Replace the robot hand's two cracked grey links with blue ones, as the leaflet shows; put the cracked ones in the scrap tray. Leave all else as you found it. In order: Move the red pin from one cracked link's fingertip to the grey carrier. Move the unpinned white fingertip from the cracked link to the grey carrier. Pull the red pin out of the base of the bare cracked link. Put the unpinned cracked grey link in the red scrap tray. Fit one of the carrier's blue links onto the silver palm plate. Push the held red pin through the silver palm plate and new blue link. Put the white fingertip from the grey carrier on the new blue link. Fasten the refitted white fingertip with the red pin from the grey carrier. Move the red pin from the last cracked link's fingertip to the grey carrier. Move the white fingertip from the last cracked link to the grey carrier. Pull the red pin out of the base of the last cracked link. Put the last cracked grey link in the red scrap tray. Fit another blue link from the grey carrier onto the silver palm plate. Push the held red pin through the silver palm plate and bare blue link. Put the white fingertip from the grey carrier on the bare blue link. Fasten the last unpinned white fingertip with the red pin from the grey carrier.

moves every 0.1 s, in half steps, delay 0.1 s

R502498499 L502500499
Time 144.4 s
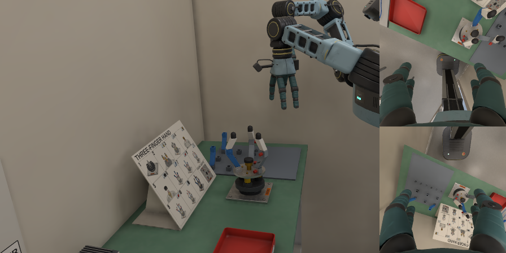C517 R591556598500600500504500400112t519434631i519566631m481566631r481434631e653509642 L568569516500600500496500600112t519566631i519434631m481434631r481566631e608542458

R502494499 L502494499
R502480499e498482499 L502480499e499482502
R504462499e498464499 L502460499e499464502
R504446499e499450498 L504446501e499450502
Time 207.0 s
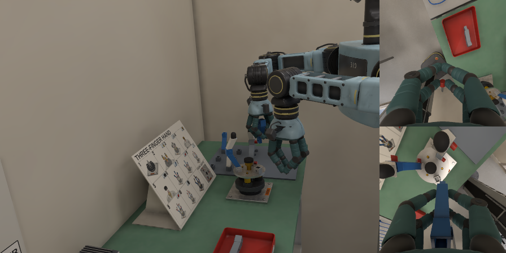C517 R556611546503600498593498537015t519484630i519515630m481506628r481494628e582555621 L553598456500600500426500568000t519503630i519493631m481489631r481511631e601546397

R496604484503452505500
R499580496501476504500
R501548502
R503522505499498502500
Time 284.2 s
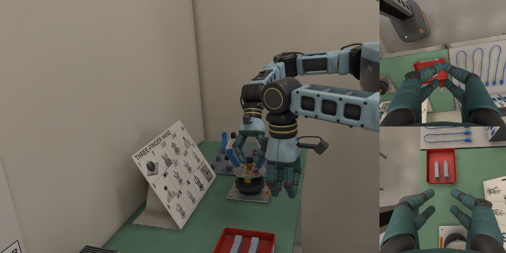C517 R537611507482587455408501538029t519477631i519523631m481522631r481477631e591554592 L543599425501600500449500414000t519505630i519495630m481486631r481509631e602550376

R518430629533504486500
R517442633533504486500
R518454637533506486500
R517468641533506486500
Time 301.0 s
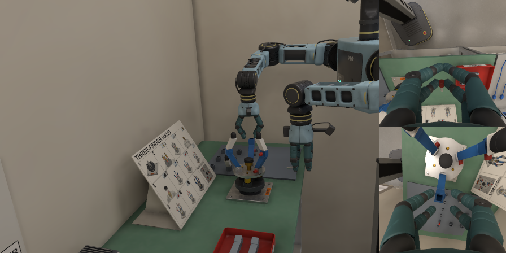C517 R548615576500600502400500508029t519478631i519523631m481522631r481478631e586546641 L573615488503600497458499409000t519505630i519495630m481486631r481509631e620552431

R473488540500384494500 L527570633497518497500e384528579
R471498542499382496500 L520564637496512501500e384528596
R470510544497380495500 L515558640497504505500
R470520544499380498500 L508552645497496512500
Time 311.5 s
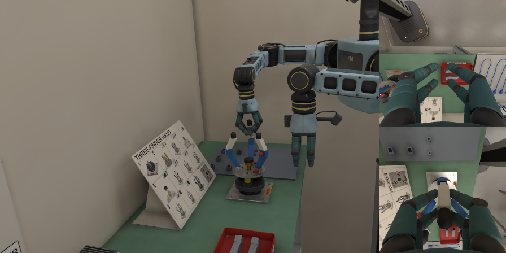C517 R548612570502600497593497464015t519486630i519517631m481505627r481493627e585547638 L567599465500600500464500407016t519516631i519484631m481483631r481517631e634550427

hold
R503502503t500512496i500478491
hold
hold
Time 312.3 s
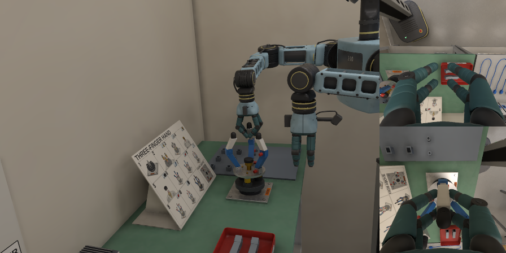C517 R548615570502600497593497464015t519486631i519516631m481505627r481493627e584548638 L567598465500600500464500407016t519516631i519484631m481483631r481517631e634550427

R504516501499500502500
hold
hold
R501502502
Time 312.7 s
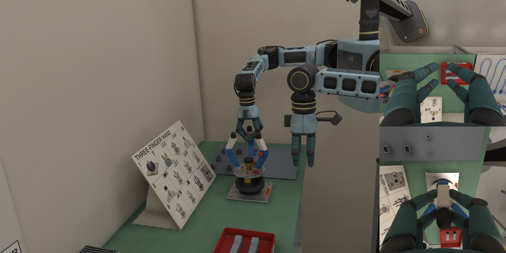C517 R548618570502600497593497464015t519486631i519516631m481505627r481493627e584550638 L567598465500600500464500407016t519516631i519484631m481483631r481517631e634550427

R501502502500500500500
Rt500510497i500484494m500493497r500507497
Rt500503499i500494498m500498499r500502499
Rt500499500i500501500m500501500r500499500
Rt500497500i500503500m500503500r500497500
Rt500495500i500505500m500505500r500495500
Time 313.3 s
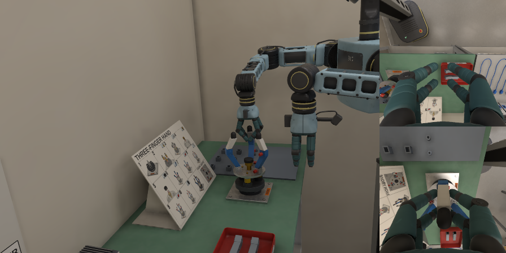C517 R548618570502600498593498464017t519485631i519518631m481506628r481492628e584550638 L567599465500600500464500407016t519516631i519484631m481483631r481517631e633550427

Rt500492500i500507500m500512502r500490502
Rt500494500i500504500m500512503r500489503
Rt500497500i500501500m500511503r500491503
Rr500494502
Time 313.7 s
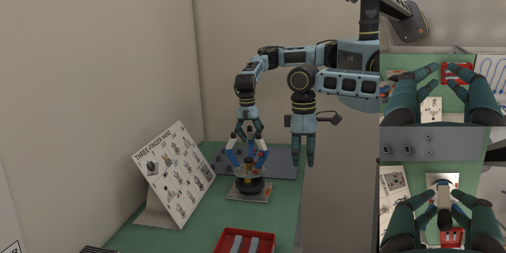C517 R548618570502600497593498464030t519477631i519524631m481517630r481483630e584550638 L567599465500600500464500407016t519516631i519484631m481483631r481517631e634550427

Rm500504501r500496501
R501496502
R501488502
R501476502m500501500
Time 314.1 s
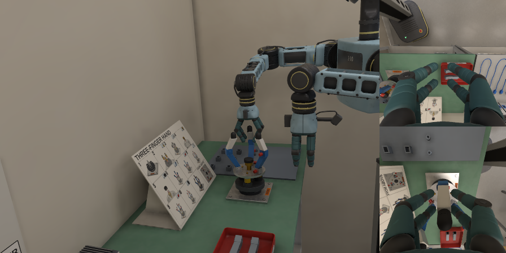C517 R548618570502600497593498464030t519477631i519523631m481522631r481478631e584550638 L567599465500600500464500407016t519516631i519484631m481483631r481517631e634550427

R501456502e501474498
R503438503
R504426509
R506424518502498499500
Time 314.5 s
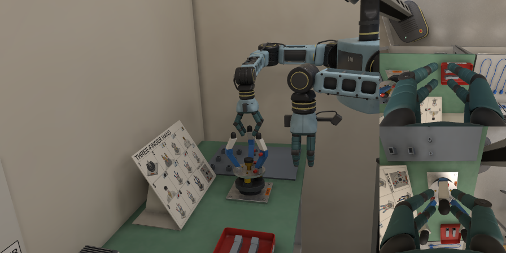C517 R548610571501600497593498464030t519477631i519523631m481522631r481478631e585546638 L567599465500600500464500407016t519516631i519484631m481483631r481517631e634551427

R510442540506496500500
R515466562513494499500
R519494579520496495500
R519516587526498488500
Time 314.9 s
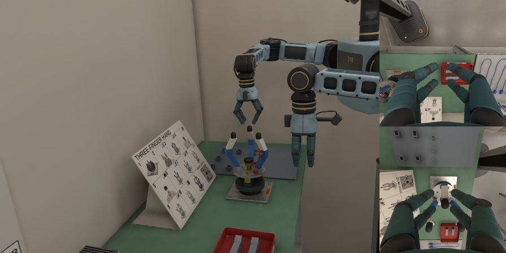C517 R549601578501600502594499466030t519477631i519523631m481522631r481478631e587542642 L567599465500600500464500407016t519516631i519484631m481483631r481517631e633551427

R518540598536504482500e504502509
R519558608543508476500e498506499
R520572615551514472500
R521582617553516470500
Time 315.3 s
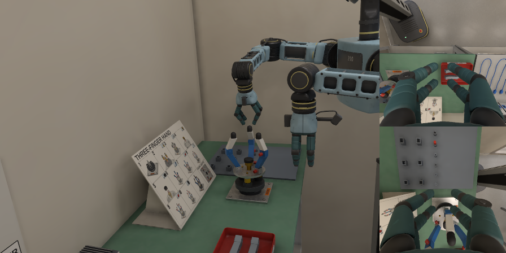C517 R552608595512597522593497463030t519477631i519523631m481522631r481478631e589542646 L567598465500600500464500407016t519516631i519484631m481483631r481517631e633550427

R521588617553520472500
R520594615551520472500
R520598613548522473500
R521602611548522473500
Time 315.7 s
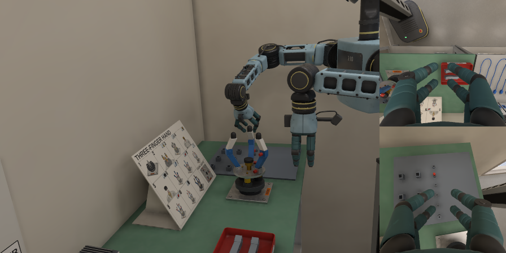C517 R556623616533582547587493451030t519477631i519523631m481522631r481478631e587548643 L567598465500600500464500407016t519516631i519484631m481483631r481517631e634550427

R522606607546520475500
R523608603544518474500e492590442
R523604593541516478500e497596431
R524594581536512482500e505602427
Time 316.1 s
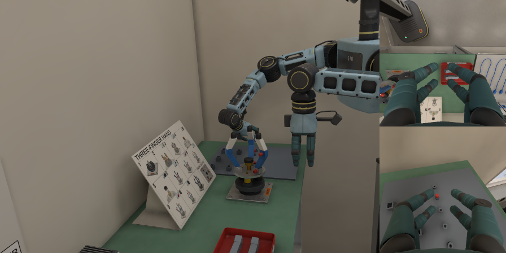C517 R559641635552560561578494438030t519477631i519523631m481522631r481478631e585562636 L567598465500600500464500407016t519516631i519484631m481483631r481517631e634550427

R523578562526506488500
R524558543517502492500
R516536525
hold
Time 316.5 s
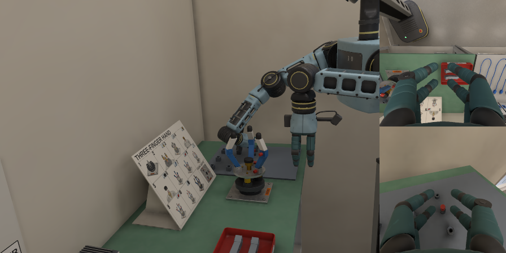C517 R563653645560546566575497433030t519477631i519523631m481522631r481478631e587578625 L567598465500600500464500407016t519516631i519484631m481483631r481517631e634550427

R505506503501498502500
hold
hold
hold
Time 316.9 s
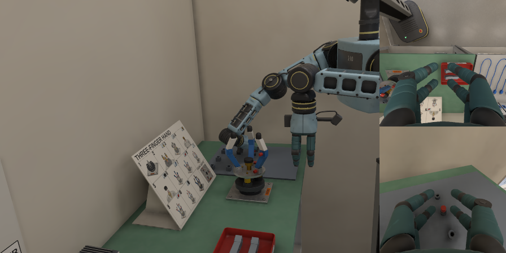C517 R564654645559545566575498434030t519477631i519523631m481522631r481478631e587580625 L567599465500600500464500407016t519516631i519484631m481483631r481517631e634550427

R509510506502500501500t500501500i500499500m500499500r500501500
R514518510501500502500t500504499i500493498m500494498r500507498
R512516509t500503500i500497500m500498500r500502500
Rt500505499i500492498m500493498r500507498
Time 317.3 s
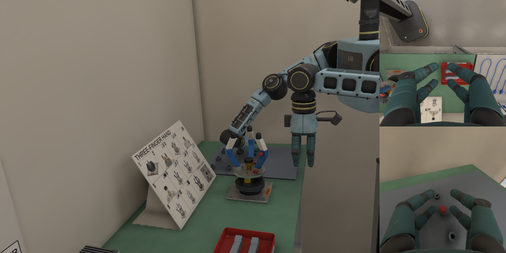C517 R564656646559545567575499434027t519478631i519522631m481521631r481479631e588581624 L567599465500600500464500407016t519516631i519484631m481483631r481517631e634550427

R505502503500500500500t500499500i500501500m500501500r500499500
Rt500499501m500501501r500498501
Rt500499501i500503501r500497501
Rt500504500i500497501m500497501r500503501
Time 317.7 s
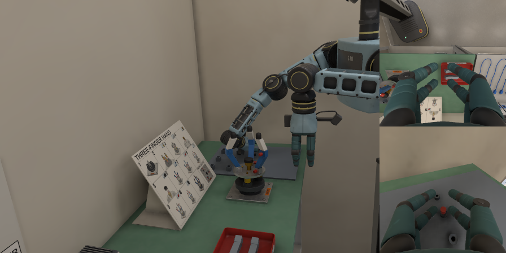C517 R565657647559545567575500434023t519480631i519519630m481519631r481481631e588581625 L567598465500600500464500407016t519516631i519484631m481483631r481517631e634550427

Rt500506500m500495500
Rt500506500i500496500m500495500r500505500
Rt500505500i500495500m500495500r500505500
Rt500506500i500495500m500495500r500505500
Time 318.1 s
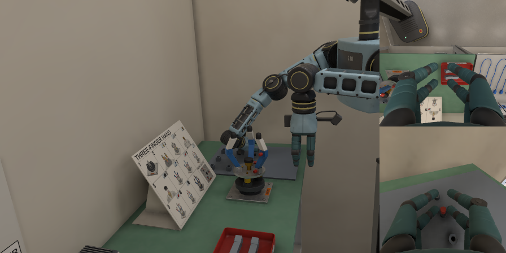C517 R565657647559545567575500434014t519486631i519516631m481515631r481485631e588581625 L567598465500600500464500407016t519516631i519484631m481483631r481517631e634550427

Rt500506500i500495500m500495500r500505500
Rt500505500i500495500m500499500r500501500
Rt500506500i500495500
Ri500495500
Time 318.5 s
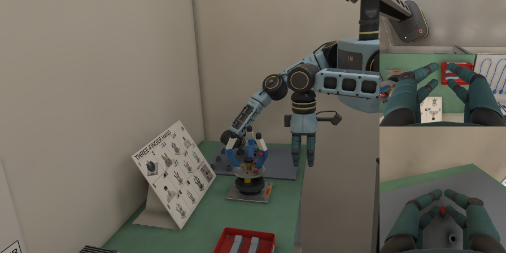C517 R565657647559545567575500434002t519492631i519510631m481513632r481487632e588581625 L567598465500600500464500407016t519516631i519484631m481483631r481517631e634550427

Ri500495500
Rt500503498i500495498m500493498r500507498
Rt500507495i500489494m500486494r500514494
Rt500511493i500483490m500480491r500520491
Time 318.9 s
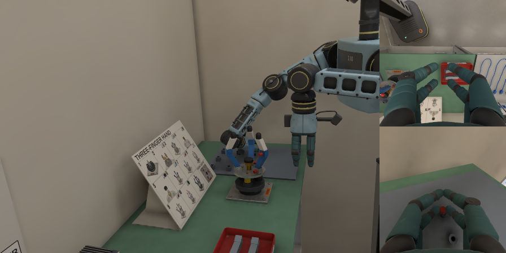C517 R565657647559545567575500434000t519495631i519507632m481512632r481488631e588581625 L567598465500600500464500407016t519516631i519484631m481483631r481517631e634550427

Rt500512494i500482490m500479490r500520490
R502496501m500480490r500520490
R502482501
R504464501499500502500
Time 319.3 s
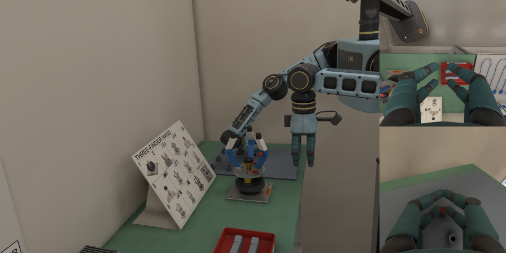C517 R565657647559545567575500434000t519496630i519506630m481511631r481489631e588581625 L567598465500600500464500407016t519516631i519484631m481483631r481517631e634550427

R507450496499502510500
R516444488501504521500e493426566
R529440468501508537500
R545436446499512553500
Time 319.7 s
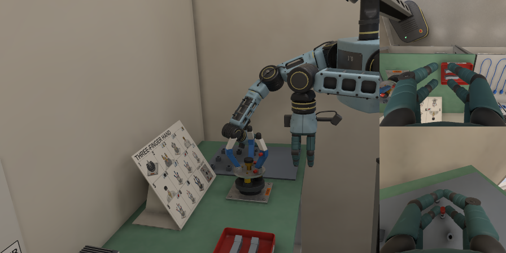C517 R566649645555550567575506434000t519496630i519506630m481511631r481489631e587572634 L567599465500600500464500407016t519516631i519484631m481483631r481517631e634550427

R556436421495518567500
R560440406491524574500
R557446393488528578500
R550454387486532577500e517458531
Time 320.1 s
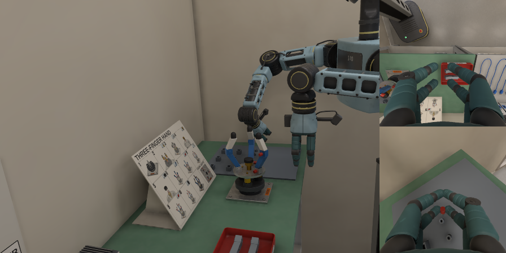C517 R575639631536571560560532427000t519496630i519506630m481511631r481489631e590558649 L567598465500600500464500407016t519516631i519484631m481483631r481517631e634550427

R543460381482536576500
R537462375480538575500
R526466368477540573500
R517468364473540572500
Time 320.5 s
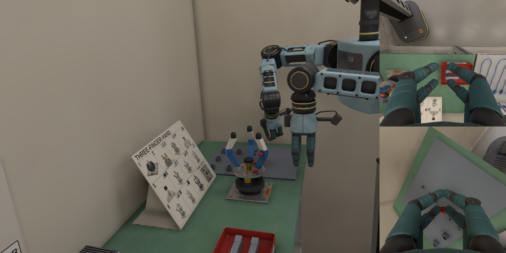C517 R581632610508587548525545414000t519496630i519506630m481511631r481489631e592552652 L567598465500600500464500407016t519516631i519484631m481483631r481517631e633551427

R503472362467540570500
R491474361462540567500
R475478367459540562500
R461482378457538555500e473508435
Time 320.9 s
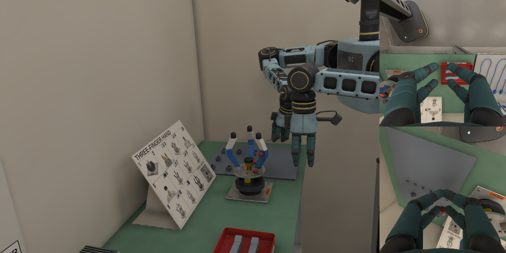C517 R581628588483592534491533406000t519496630i519506630m481511631r481489631e586552642 L567598465500600500464500407016t519516631i519484631m481483631r481517631e633551427

R450486406459532545500
R446490436466524535500
R447494472476514523500
R453498496
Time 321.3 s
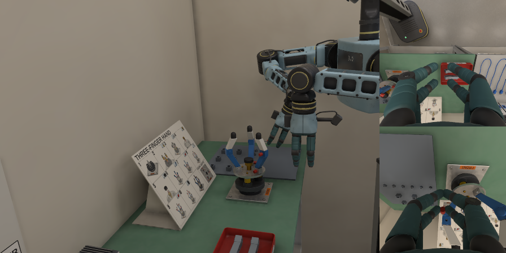C517 R572625570462591519466506406000t519496630i519506630m481511631r481489631e583554633 L567599465500600500464500407016t519516631i519484631m481483631r481517631e633550427

R469500508492502506500
hold
hold
hold
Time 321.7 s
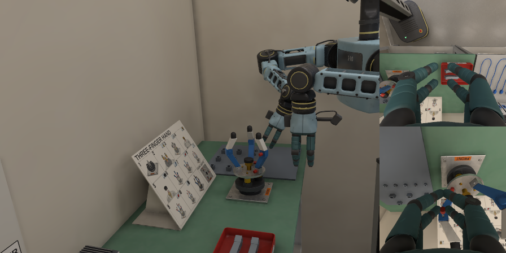C517 R566625570458590514463498407000t519496630i519506630m481511631r481489631e583554635 L567598465500600500464500407016t519516631i519484631m481483631r481517631e633550427

hold
hold
R497500505501500498500
R492500508499498498500
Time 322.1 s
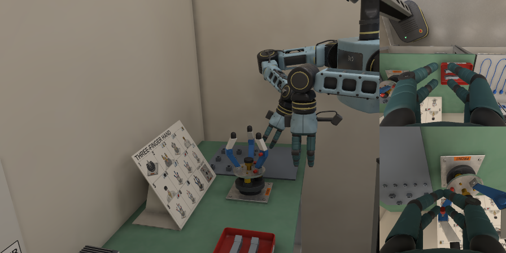C517 R566625569458590514463498407000t519496630i519506630m481511631r481489631e583554635 L567599465500600500464500407016t519516631i519484631m481483631r481517631e633550427

R487498509
R487498509
hold
hold
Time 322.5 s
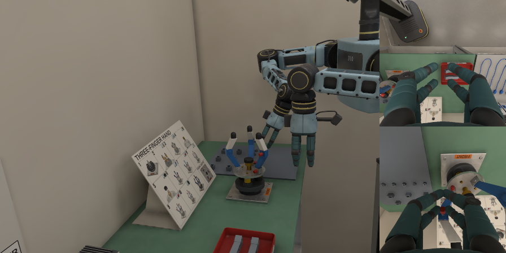C517 R563625571459590513464497407000t519496630i519506630m481511631r481489631e584554637 L567599465500600500464500407016t519516631i519484631m481483631r481517631e633550427

hold
hold
R495500505
R488500507
R481500510
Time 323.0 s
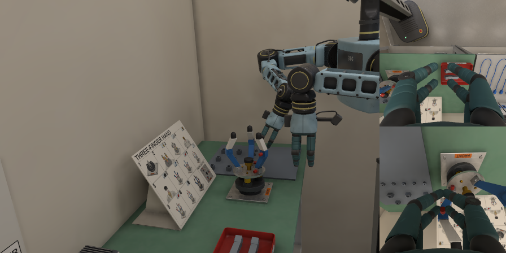C517 R563625571459590513464497407000t519496630i519506630m481511631r481489631e584554637 L567599465500600500464500407016t519516631i519484631m481483631r481517631e633550427

R481498510
R487498509
hold
hold
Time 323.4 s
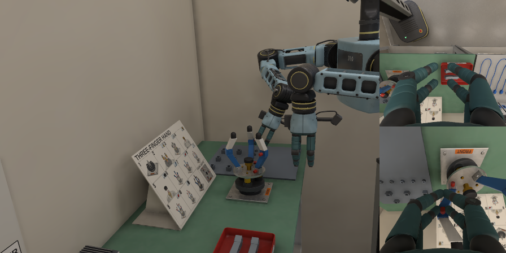C517 R559625572459590513464498407000t519496630i519506630m481511631r481489631e584553638 L567599465500600500464500407016t519516631i519484631m481483631r481517631e633550427

hold
Ri500484491
Rt500504497i500491495m500488494r500513494
Rt500491500i500505499m500501498r500499498
Rt500483501i500515501m500510500r500490500
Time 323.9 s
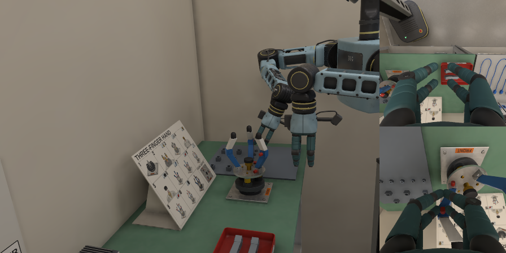C517 R559625572459590513464497407000t519495630i519507630m481512631r481489631e585553638 L567599465500600500464500407016t519516631i519484631m481483631r481517631e633550427

Rt500484501i500516501m500511500r500488500
Rt500489501m500511501r500489501
Rm500505500r500495500
Ri500502500r500499500
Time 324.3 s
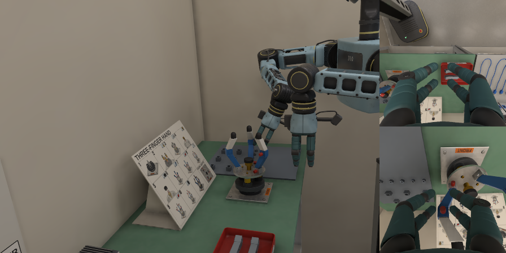C517 R559625572459590513464497407027t519478631i519521631m481522631r481477631e585553638 L567599465500600500464500407016t519516631i519484631m481483631r481517631e633550427

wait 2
R504498501
R504488501
R506476500
R510454501
R513436499500498500500
